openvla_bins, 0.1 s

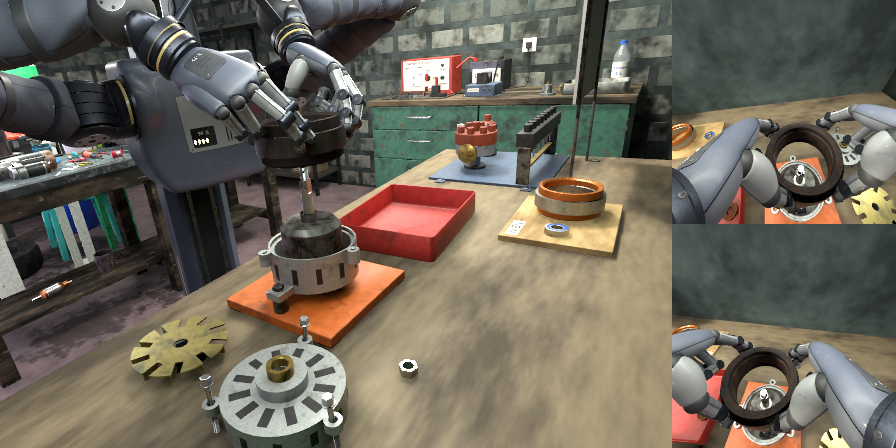R -74 -116 542, 47 60 65, 69 21 -69, 89, tips 3 -4 123, 18 104 123, 3 97 125, -10 43 56, -22 42 51. L -36 -138 589, -17 98 -13, -89 -9 44, 94, tips 0 5 122, 20 -108 122, 3 -102 124, -10 -43 56, -22 -42 51. Camera 345, -9 -92 -37

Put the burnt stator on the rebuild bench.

128 128 128 128 128 128 197 128 130 127 128 127 128 128 127 128 128 128 128 128 128 128 128 128 128 128 128 128 211 128 128 128 128 128 128 128 128 128 128 128 128 128 128 128
